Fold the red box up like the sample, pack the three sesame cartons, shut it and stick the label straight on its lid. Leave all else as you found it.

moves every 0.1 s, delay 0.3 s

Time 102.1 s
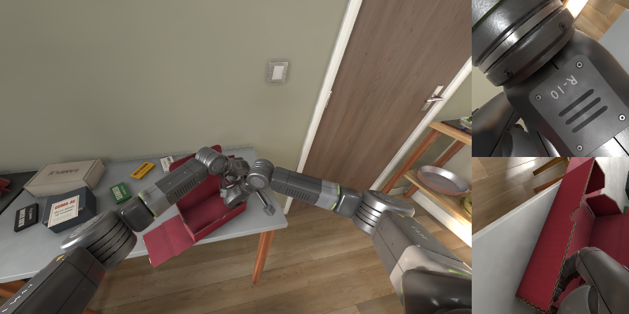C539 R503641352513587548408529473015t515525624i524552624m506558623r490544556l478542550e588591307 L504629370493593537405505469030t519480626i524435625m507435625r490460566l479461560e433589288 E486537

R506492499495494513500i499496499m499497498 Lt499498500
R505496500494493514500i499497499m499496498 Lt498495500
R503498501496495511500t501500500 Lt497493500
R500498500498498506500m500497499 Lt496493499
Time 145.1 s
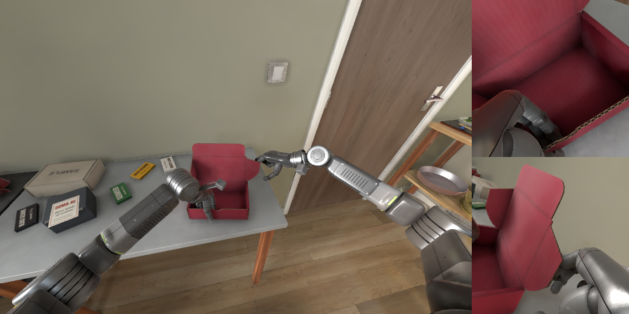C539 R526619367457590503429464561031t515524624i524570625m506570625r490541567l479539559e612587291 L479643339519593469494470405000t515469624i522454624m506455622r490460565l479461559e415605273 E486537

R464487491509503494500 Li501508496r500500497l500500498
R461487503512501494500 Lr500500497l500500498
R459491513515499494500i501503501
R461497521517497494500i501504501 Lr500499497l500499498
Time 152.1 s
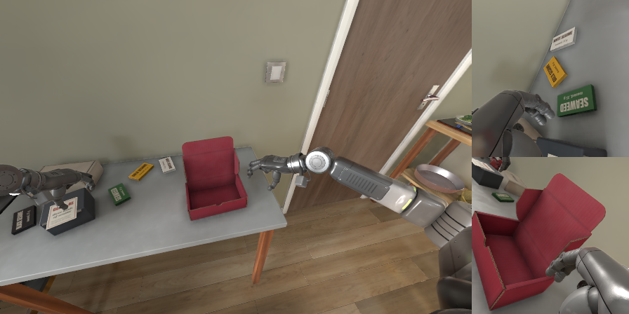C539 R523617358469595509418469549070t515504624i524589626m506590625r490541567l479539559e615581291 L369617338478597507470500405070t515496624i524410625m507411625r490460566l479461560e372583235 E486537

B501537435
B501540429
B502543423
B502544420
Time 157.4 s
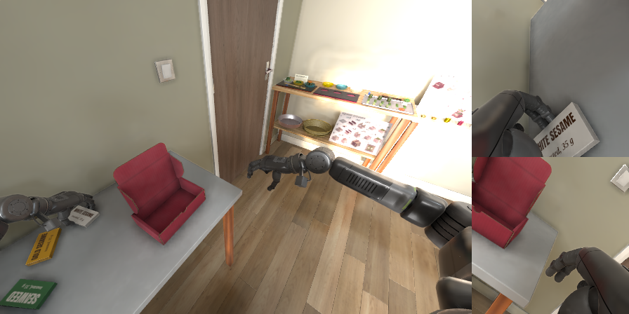C539 R523617358469595509418469549070t515504624i524589626m506589625r490541567l479539559e615581290 L358643336479597508470501405053t515487624i523419625m507419626r490460566l479461560e375591235 E486537

hold
Lt501487499i499506500m500507499r500500497l501500497
Lr500500497l501499498
Lt500489499l501499498
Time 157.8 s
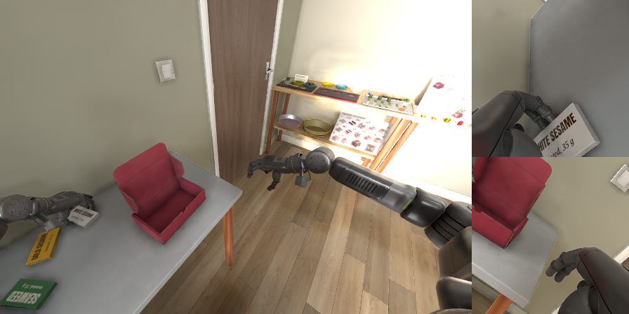C539 R523617358469595509418469549070t515504624i524589626m506589625r490541567l479539559e615581291 L358643336479597508470501405053t515487624i524419625m506419625r490460565l479461559e375591235 E486537

L499499499r500500497l500500498
L499493499
L501480497r500499497l500500498
L506462495
L517460487
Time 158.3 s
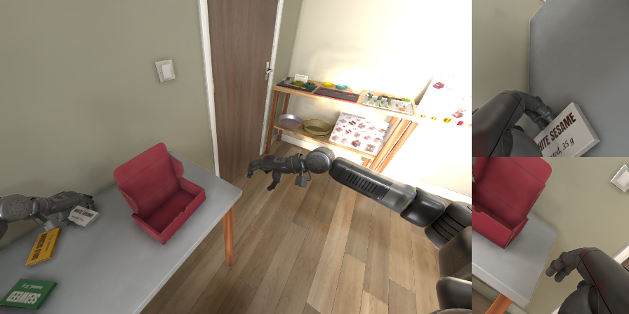C539 R523617358469595509418469549070t515504624i524589626m506589625r490541567l479539559e615581291 L358643336479597507470501405052t515486624i523419626m506420625r490460560l479460554e375591235 E486537

L531474475r500499498l500499498
L541490466
L545495463500501500500
L545497464r499499499l500499499
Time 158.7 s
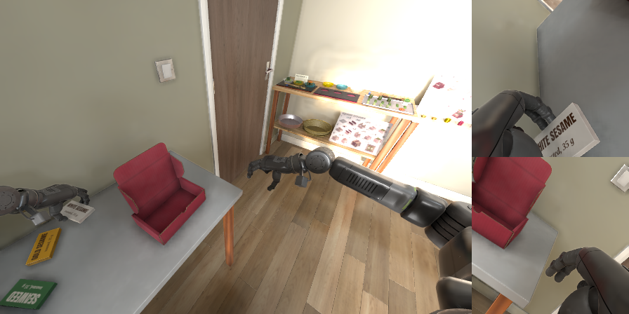C539 R523617358469595509418469549070t515504624i524589626m506589625r490541567l479539559e616581290 L363630333478597507470500405052t515486624i523420626m506420625r490459558l479460553e373586231 E486537

L546497465499501499500e493482473
L546498465
L546497464
L546497466
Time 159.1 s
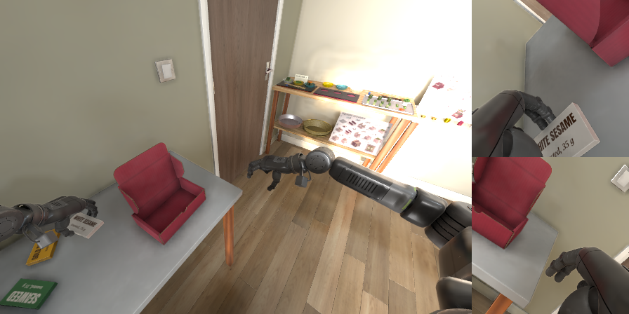C539 R523617358469595509418469549070t515504624i524589626m506589625r490541567l479539559e616581291 L381628319478597508469500405052t515486624i523420626m506420625r490458556l478459551e369581218 E486537

L546495467500501500500
L548492474
L551487486
L553484500
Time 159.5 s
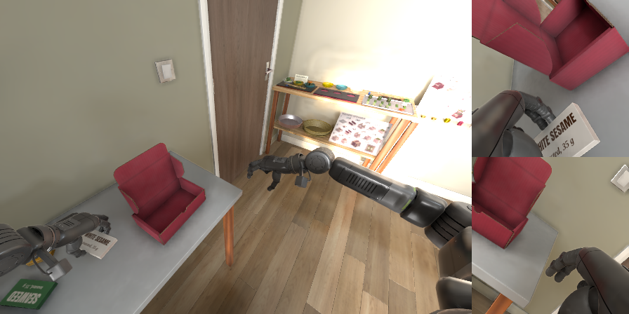C539 R523617358469595509418469549070t515504624i524589626m506589625r490541567l479539559e615581291 L400628304478597507469500405052t515486624i523420626m506420625r489458556l478458551e367575209 E486537

L553483511500501499500
L552483518
L550482523
L548483527
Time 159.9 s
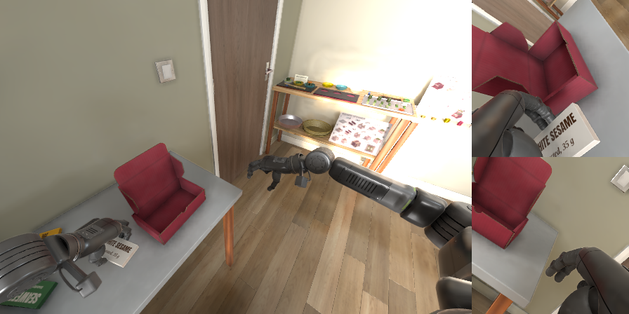C539 R523617358469595509418469549070t515504624i524589626m506589625r490541567l479539559e615581291 L421622300478597508468500405052t515486624i523420626m506420625r489458556l478458551e369582215 E486537

L546484529499501500500
L543487533
L537491537500501500500
L522500541501501500500
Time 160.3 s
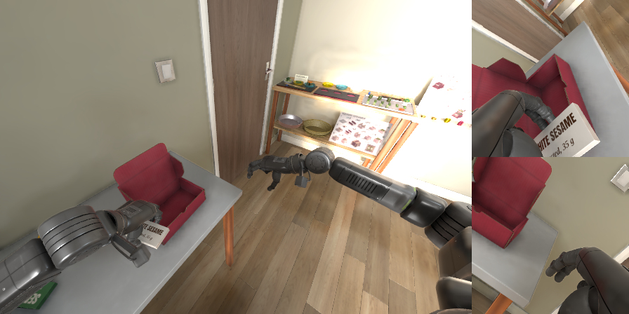C539 R523618358469595509418469549070t515504624i524589626m506589625r490541567l479539559e615581291 L441616310479598508467500406052t515486624i523420626m506420625r489458556l478458551e381598240 E486537

L500510545501502500500
L481519545e499496503
L470523542
L473519531501501500500
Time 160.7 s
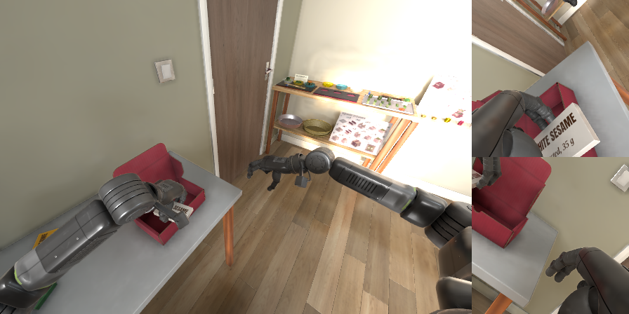C539 R523618358469595509418469549070t515504624i524589626m506589625r490541567l479539559e615581290 L453614326479597507466500406052t515486624i523420626m506420625r489458556l478458551e395600260 E486537

L484510515
hold
hold
hold
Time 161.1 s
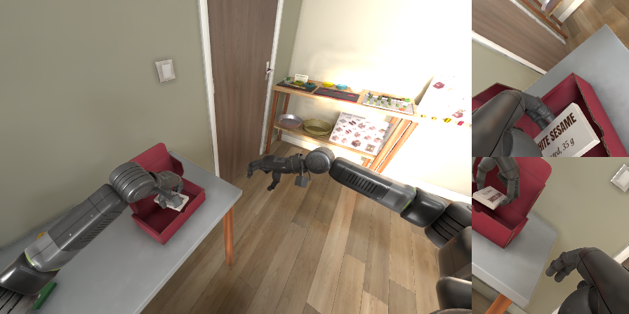C539 R523617358469595509418469549070t515504624i524589626m506589625r490541567l479539559e615581290 L445622342479597507464499407052t515486624i523420626m506420625r489458556l478458551e395599261 E486537

hold
hold
L498499499
L498499499
hold
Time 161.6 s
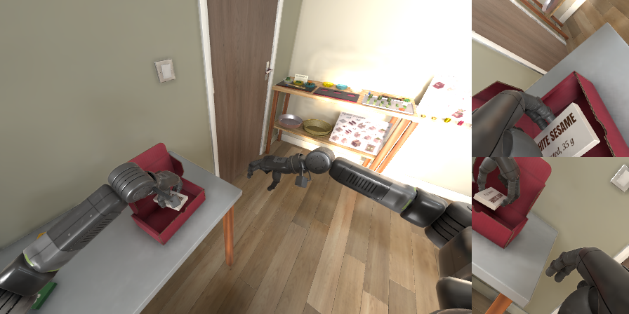C539 R523618358469595509418469549070t515504624i524589626m506589625r490541567l479539559e615581290 L444622342479597508464500407052t515486624i523420626m506420625r489458556l478458551e394599261 E486537

hold
Lt499488499m501507499
hold
L499502499
L495516501
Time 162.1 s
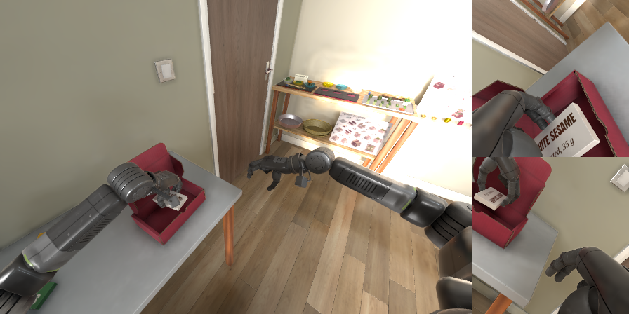C539 R523618358469595509418469549070t515504624i524589626m506589625r490541567l479539559e615581290 L444622342479597508464500407052t515486624i523420626m506420625r489458556l478458551e394599260 E486537

L492531503
L493539502
L497538500
L499529499t502488499
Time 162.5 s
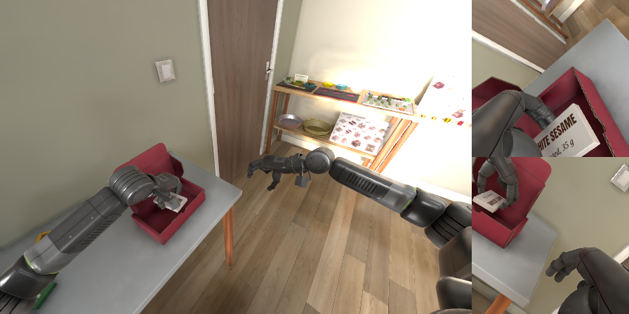C539 R523618358469595509418469549070t515504624i524589626m506589625r490541567l479539559e615581290 L442627342479597508464500407052t514487625i523420626m507420626r489458556l478458551e394600260 E486537

L500517499
L500507499
hold
hold
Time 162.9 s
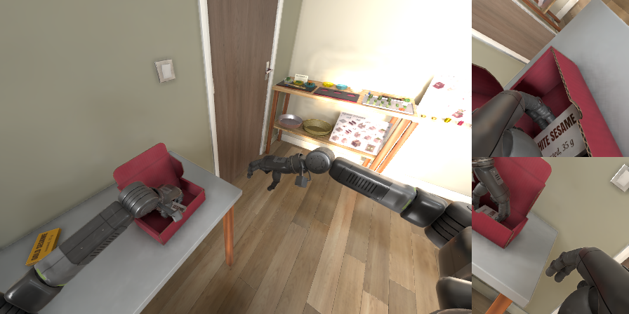C539 R523618358469595509418469549070t515504624i524589626m506589625r490541567l479539559e615581290 L441641343479597508464500407052t514487625i523420626m507420626r489458556l478458551e395605255 E486537

E502500
E518503
E547509
E583516
E612521
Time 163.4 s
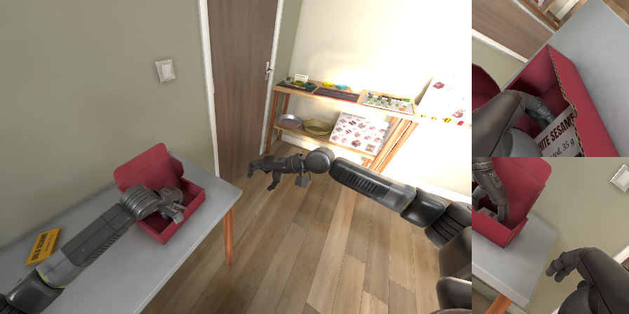C539 R523617358469595509418469549070t515504624i524589626m506589625r490541567l479539559e615581290 L442642343479597508464500407052t515487625i523420626m507420626r489458556l478458551e396606255 E486537

E626523
E623522
E603519
E568513
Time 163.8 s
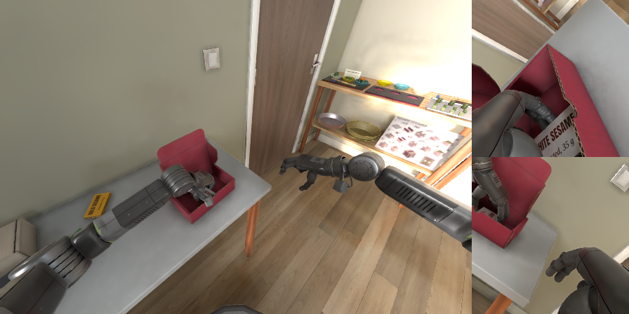C542 R558616347473595517435469569070t515504624i524589626m506589625r490541567l479539559e628580257 L476641356482597514440500420052t515487625i523420626m507420626r489458556l478458551e407604283 E502540

hold
hold
hold
hold
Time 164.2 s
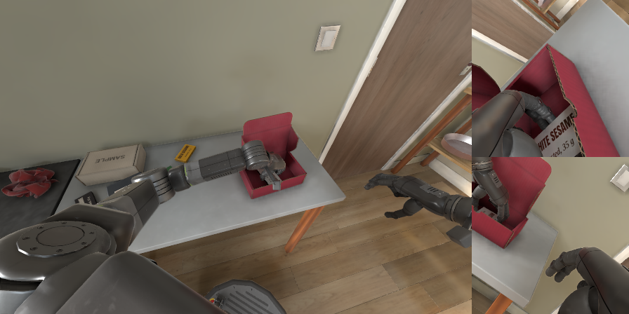C547 R606615310483595527472469591070t515504624i524589626m506589625r490541567l479539559e629578199 L535639354490597520411500455052t515487625i523420626m507420626r489458556l478458551e442603320 E528545

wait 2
Lt501489499i499505499m500505499
Lt500496500i500502500m500502500
Lt500501500i500499500m500499500
Lt500501500
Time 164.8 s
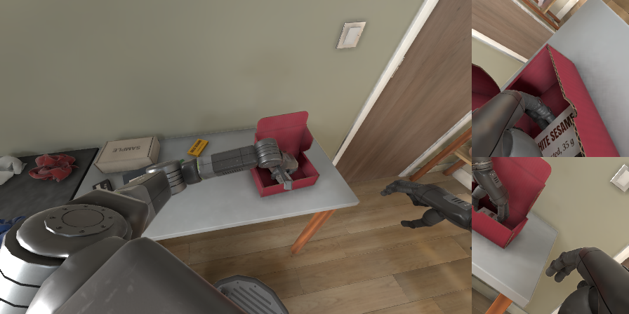C547 R610614305485595528477469592070t515504624i524589626m506589625r490541567l479539559e627578193 L542639353491597521409500459052t515487625i523420626m507420626r489458556l478458551e447603322 E531545

Lt500501500i500498500m500498500
Lt500502500i500497500m500498500
Lt500504500i500495500m500495500
Lt500507500i500491500m500493500r500502503l500501501
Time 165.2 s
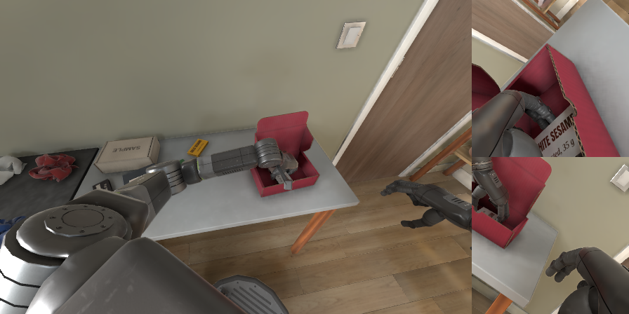C547 R610614305485595528477469592070t515504624i524589626m506589625r490541567l479539559e627578193 L542639353491597521409500459055t515489625i523419626m507419626r489458556l478458551e447603322 E531545

Li500491500r500502506l501502505
Lt500503500i500496500m499497500r500501505l500502504
Lr500500503l501501506
Li500502500r500500502
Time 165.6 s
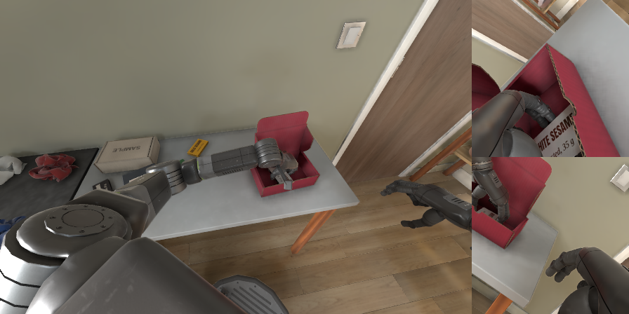C547 R610614305485595528477469592070t515504624i524589626m506589625r490541567l479539559e627578193 L542639353491597521409500459063t515492625i523414626m507414626r490458556l478458551e447603322 E531545

L499498500l501501504
L499484499r500500502l500500502
L499465498r500500502
L499454495500501499500r500500502
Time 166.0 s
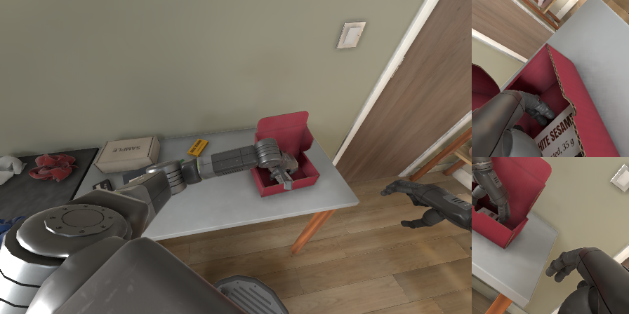C547 R610614305485595528477469592070t515504624i524589626m506589625r490541567l479539559e627578193 L542639353491597521409500459070t515495625i523410626m506411626r490459562l478460557e447603322 E531545

L498455492500502500500r500500502
L486465483500506500500
L470477473500511500500l501500500
L457488468499512500500e453490498
